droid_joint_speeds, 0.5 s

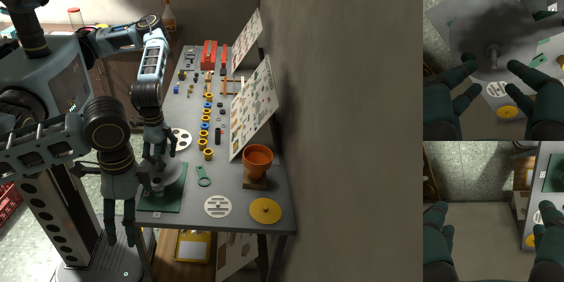R joints -15 106 31 106 -71 99 114, 404 -401 1147, 0 0 -100, 0 100 0, 112, tips 19 -66 131, 19 66 131, -19 66 131, -19 -66 131. L joints 106 -2 -102 88 -78 75 156, 399 -110 1024, 9 -4 -100, 38 92 0, 35, tips 19 25 131, 19 -27 131, -19 -24 131, -19 24 131. Torso joints 741. Base. Camera 588 -749 1631, -5 77 -64, 100 6 0

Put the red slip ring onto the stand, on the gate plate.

[0.00, 0.00, 0.00, 0.00, 0.00, 0.00, 0.00, 0.00, 0.000, 0.000, 0.000, 0.000, 0.000, 0.000, 0.000, 0.000, 0.000, 0.000, 0.000, 0.000, 0.08, 0.57, -0.10, 0.41, -0.17, -0.09, 0.03, 0.73, 0.000, -0.003, 0.000, 0.000, 0.004, -0.001, 0.000, 0.003, -0.001, 0.000, -0.001, 0.000, 0.000, 0.000, 0.000, 0.000]
